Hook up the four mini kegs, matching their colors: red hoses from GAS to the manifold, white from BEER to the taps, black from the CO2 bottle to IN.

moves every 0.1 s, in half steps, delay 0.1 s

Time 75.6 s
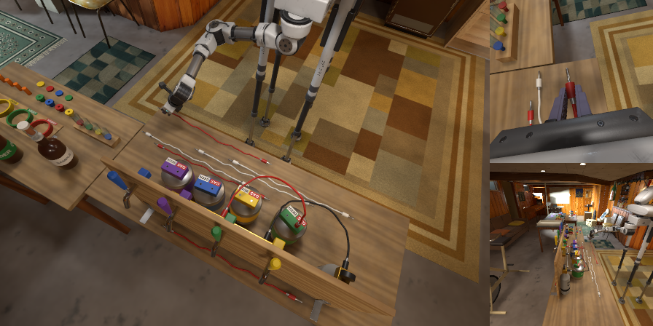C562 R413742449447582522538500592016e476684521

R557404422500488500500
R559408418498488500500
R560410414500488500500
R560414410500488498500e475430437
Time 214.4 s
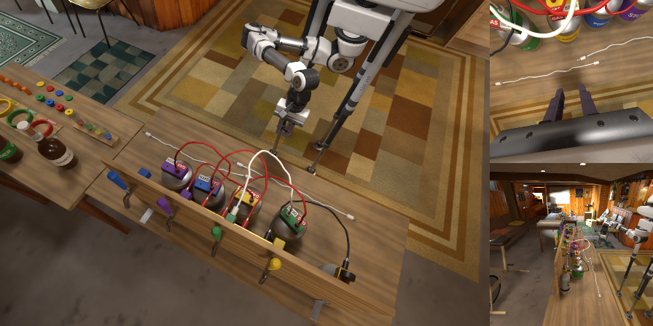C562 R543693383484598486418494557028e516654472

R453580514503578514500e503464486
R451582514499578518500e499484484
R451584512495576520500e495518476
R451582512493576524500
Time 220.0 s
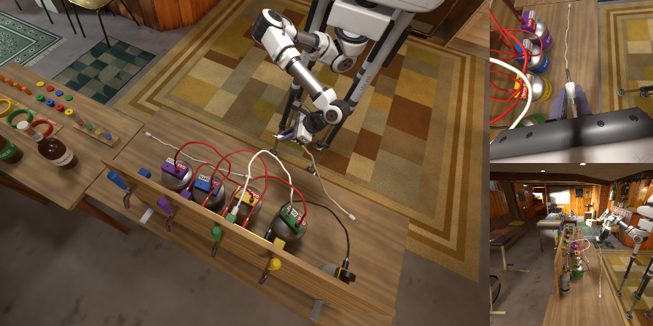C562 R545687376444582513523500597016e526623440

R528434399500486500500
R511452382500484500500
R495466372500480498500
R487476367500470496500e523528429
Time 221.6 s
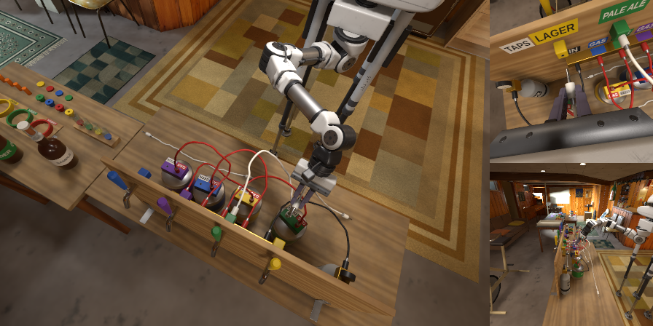C562 R546673304472583452414500550016e530636416

R489556476
R493536486
R496518494
R498506498
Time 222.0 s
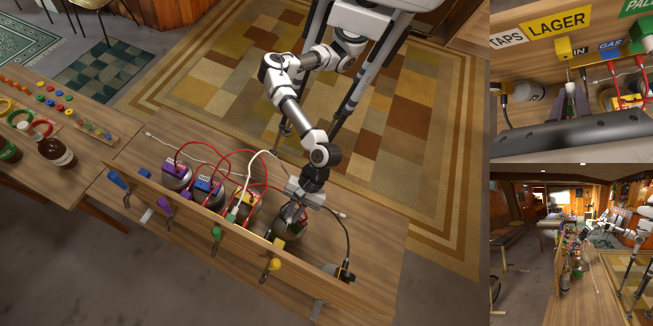C562 R543685298474582449411500546016e530643413

hold
hold
hold
R491500486498498500500
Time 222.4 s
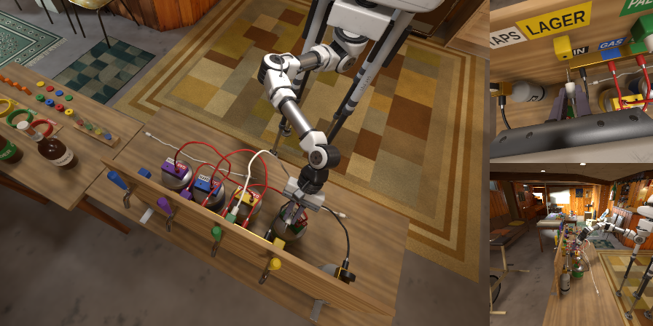C562 R543685298474582449411500546016e530643413

R483500473
R481500469
R487500473
R489500476
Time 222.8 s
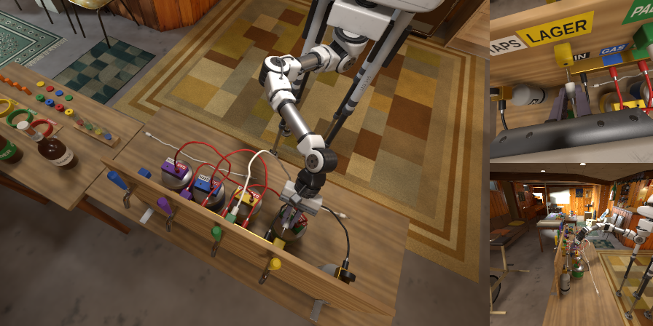C562 R540685293474582448411500545016e532645410

R489502478
R487502477
R487502477498500502500
R485502471
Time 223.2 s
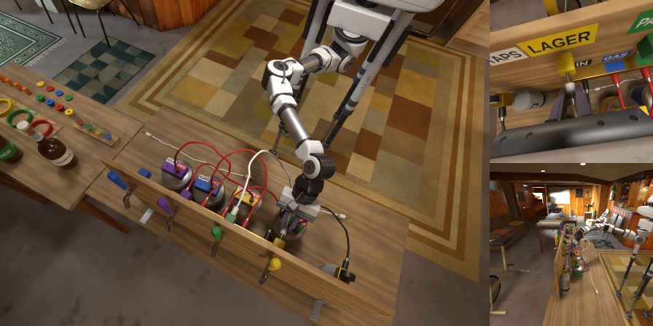C562 R538684289474582449411500545016e534645407

R483502471494500504500
R483504467
R483504469492500504500
R487504477
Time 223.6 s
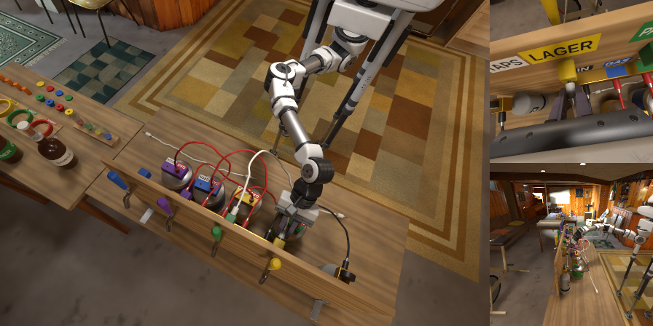C562 R537684286474581448411500545016e536646405

hold
hold
R496502494498500500500
R502502504502500500500
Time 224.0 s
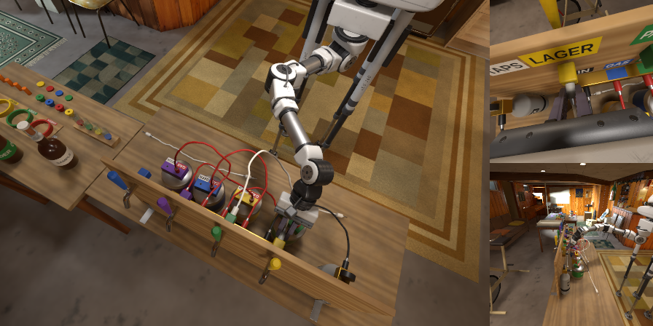C562 R537684285473581448411500545016e536646404

R502502506
R502502506502500500512
R502502506
R502502506502500498500
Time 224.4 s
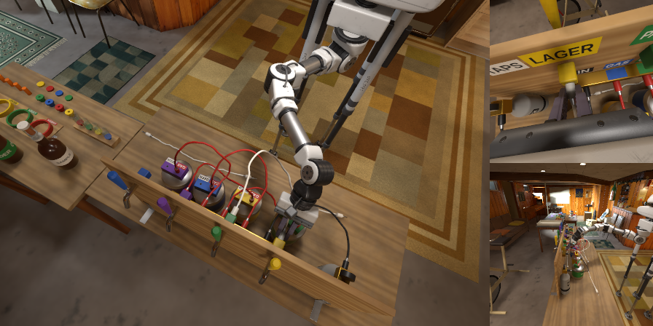C562 R537685286473581448411500545023e535646405

hold
R500496502
R504482504500500500500
R508462512
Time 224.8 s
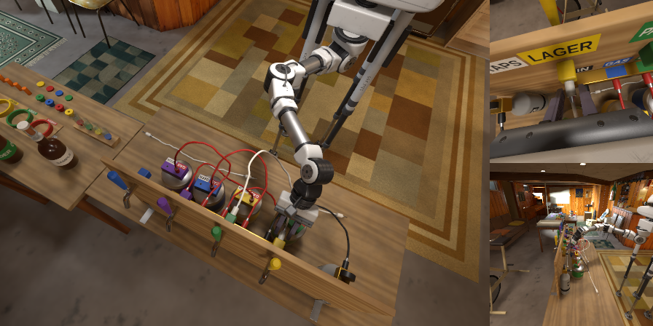C562 R537684286474581448411500545028e535646405

R517442533
R528436555504498498500
R543442582508494496500
R560458599514492497500
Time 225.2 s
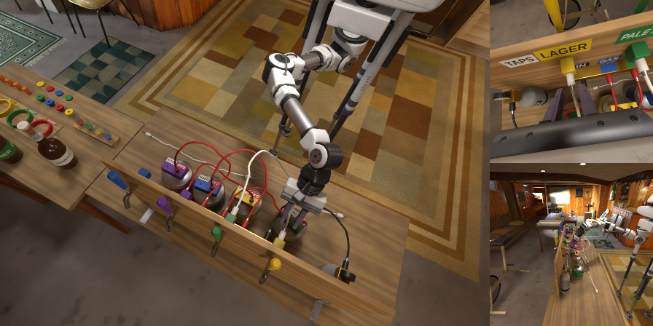C562 R541673294475582449410500545028e533640409

R580478603516492495500
R596490594516492495500
R611506581516492495500
R619514569516490495500e506492492
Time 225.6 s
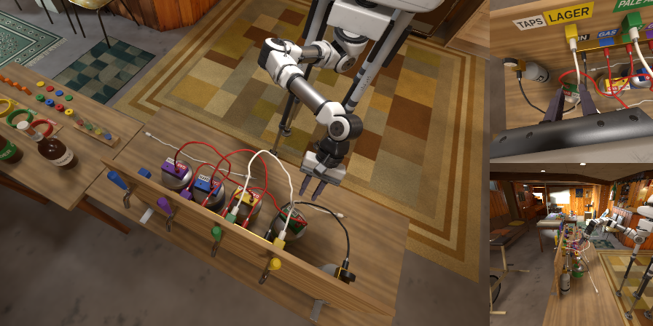C562 R560670316480588457408498539028e530632420

R626520561516490493500
R626520557516490493500
R626520557514492493500
R626520557514492493500
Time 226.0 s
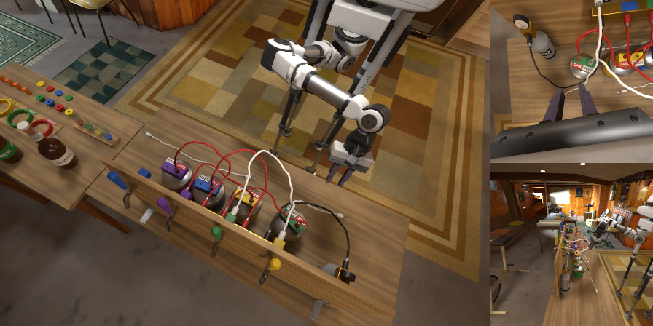C562 R582673326485592464406498533028e532631417

R624520557514490493500
R620520555514490495500
R604518548512492494500
R584514539510494494500
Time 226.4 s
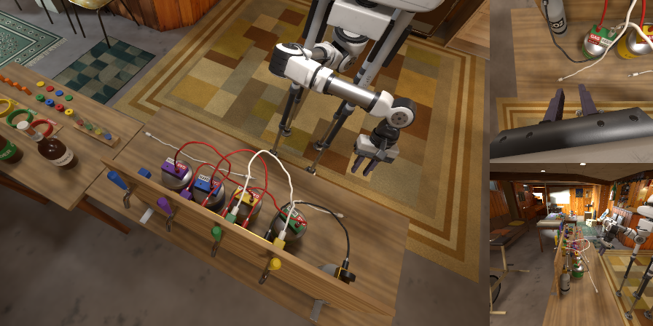C562 R606677337491596472404499527028e538630409

R557508526506496496500
R535506517504496498500
R516504507502498498500
R506502502
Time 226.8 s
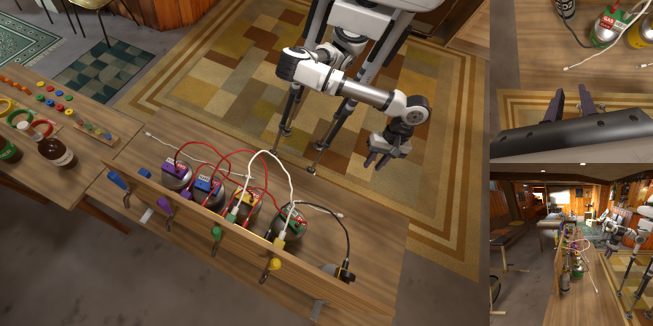C562 R616679343493597476403499524028e542629404

hold
hold
hold
R498514496502488500500
R496532492504474500500
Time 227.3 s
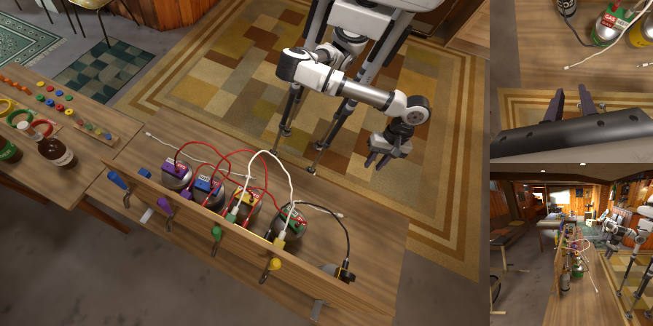C562 R617679342495597476402500522028e542630403

R495560486508452500500
R495580482508434498500
R493592482506424496500
R493592482504422496500e478586499
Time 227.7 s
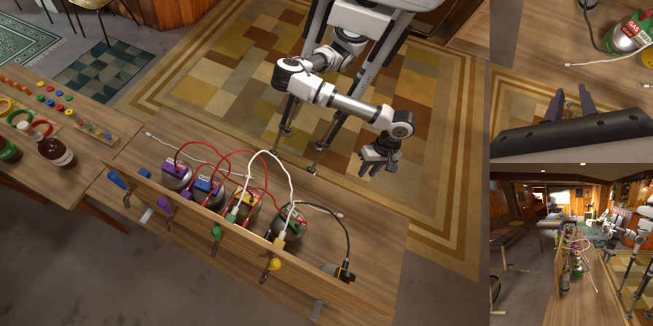C562 R615694339504598481402501482028e539642402

R495592482502422494500e484586499
R495594480500420494500e486582503
R493594480496420492500e488582506
R493592480494422492500
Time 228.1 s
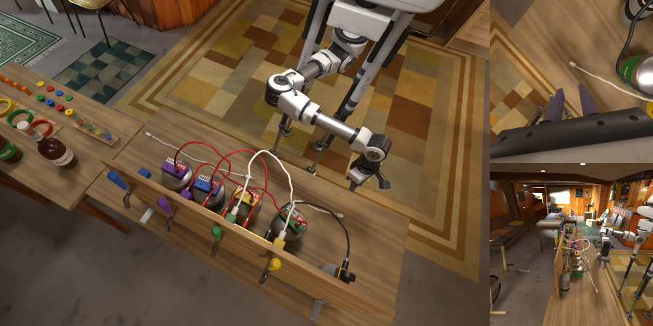C562 R614712335518598488426505433028e536659402

R493592482490422490500
R495600482488422490500
R499606480488430490500
R507612478488440490500
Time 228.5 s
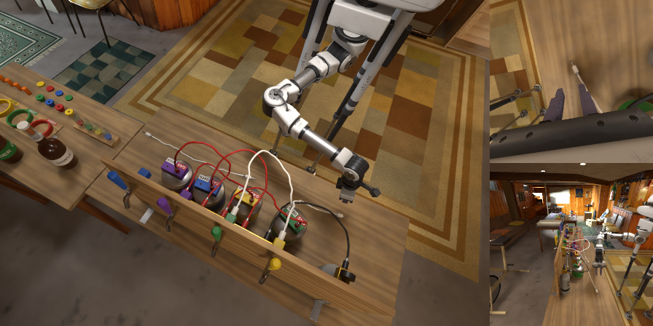C562 R613729332529596493464504407028e535670403

R515602483492462494500
R518584489496482498500
R516556493498496500500
R510536494
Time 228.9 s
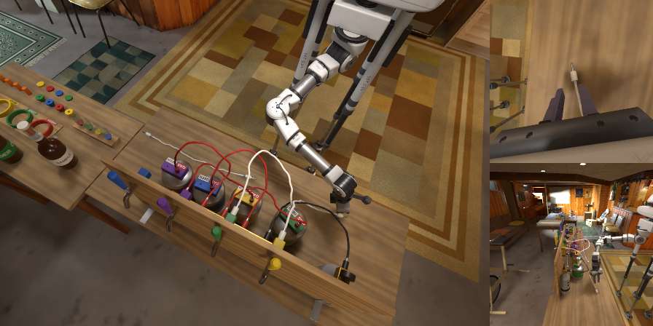C562 R616749328534594496486501401028e541684401

R502516496
hold
R500500500
hold
hold
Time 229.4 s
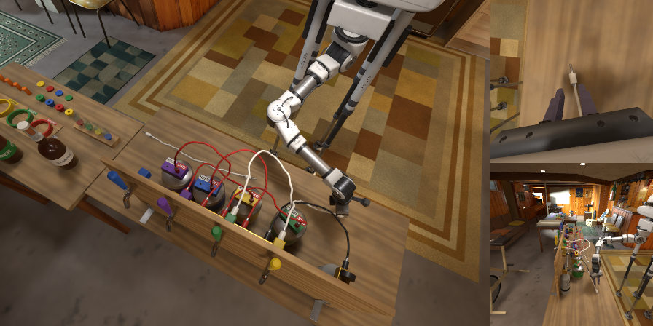C562 R617751328534594495485500401028e541685401

R502514498
R506532498500502502500
R510552496500504502500
R510560494500504502500e518532495
R510560496500504502500e520534495
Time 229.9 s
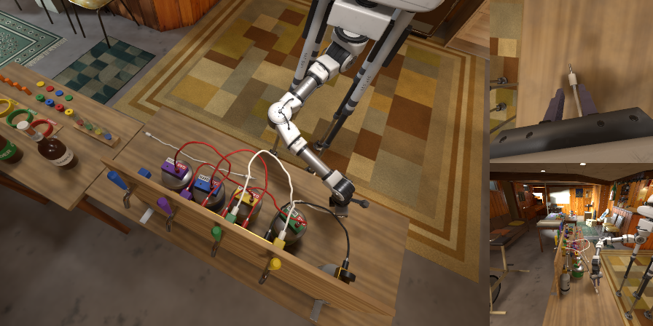C562 R617757327533594495484500401028e543687400

R510550496
R510538498
R508532498
R506524500
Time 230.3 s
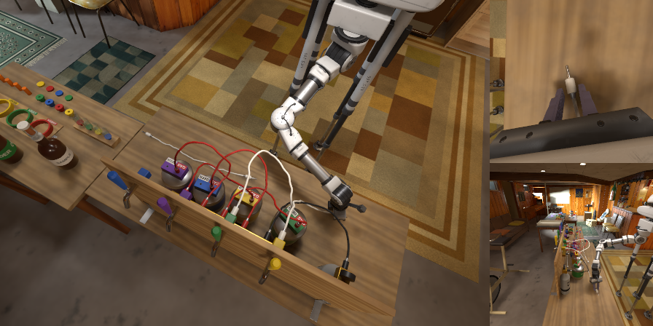C562 R620768326532595494482500402028e547693399

R504516498
R502508500
R502504500500500500472
hold
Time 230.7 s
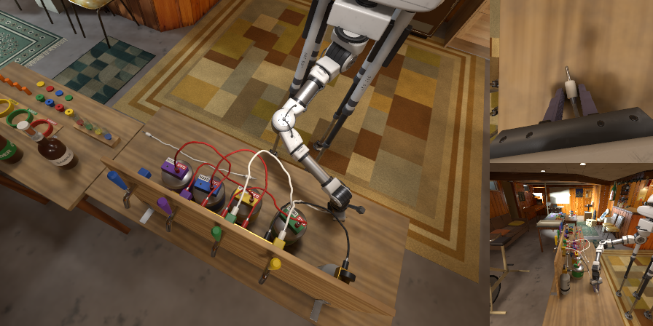C562 R620770326532595494482500402028e547694399

hold
hold
hold
hold
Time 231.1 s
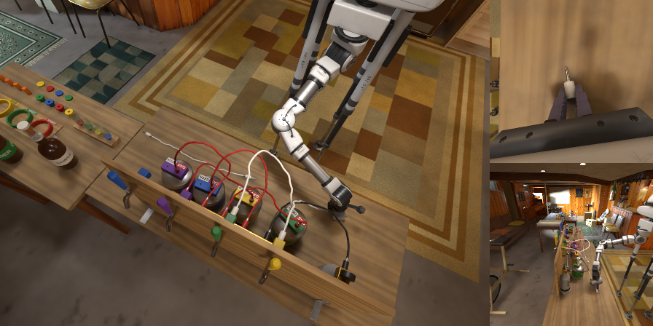C562 R620770327532595494482500402016e547694399

hold
hold
R500480498
R500452500
R496410506496496502500
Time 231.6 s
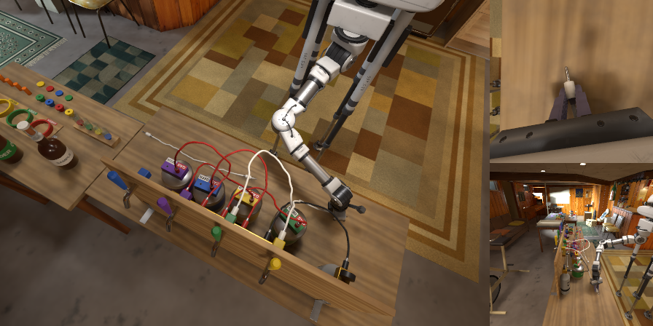C562 R621767326532595494482500402015e546692399

R489384514494490506500
R483370519490482510500
R479370525487478514500
R475372529487474516500e465422517
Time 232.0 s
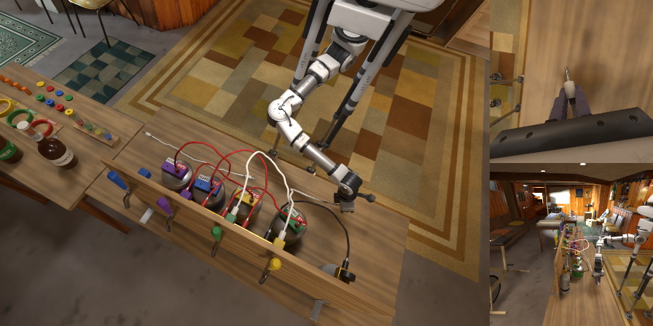C562 R618746329528596491491494401015e541682400

R473372529487472516500e469428521
R471372529487472516500e473422521
R469370527487474516500e475418523
R465374527489474516500
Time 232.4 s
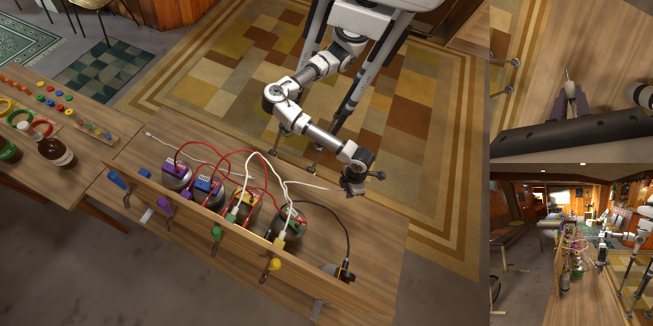C562 R612717336519597486513483402015e534663405

R461370524489472516500
R455376526489472518500
R453376524489472518500
R445380524489474520500
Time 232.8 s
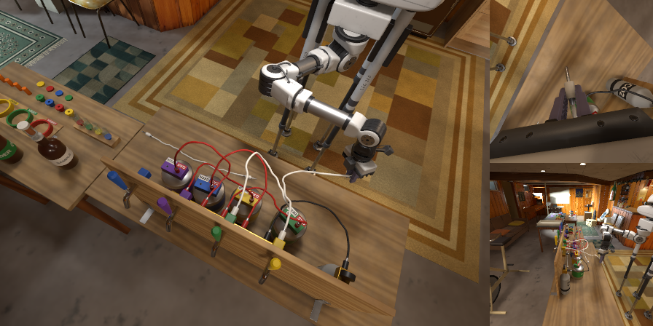C562 R605695341512598481531479407015e531651410

R435386525491472520500
R417400531491470520500e477460563
R401418534491470522500e471478575
R384446539491470522500
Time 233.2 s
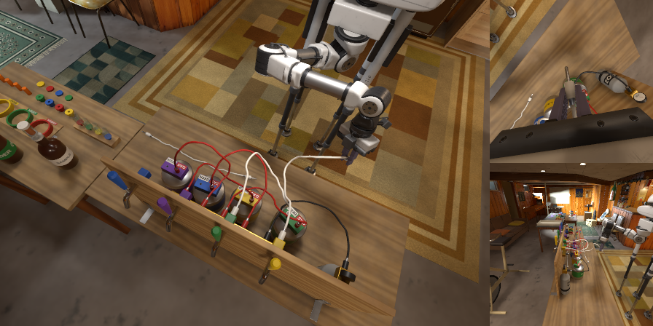C562 R588672348502597475554478419015e525638424

R376466541493472522500
R370484543495474522500
R370492543495474522500
R370498543495474522500
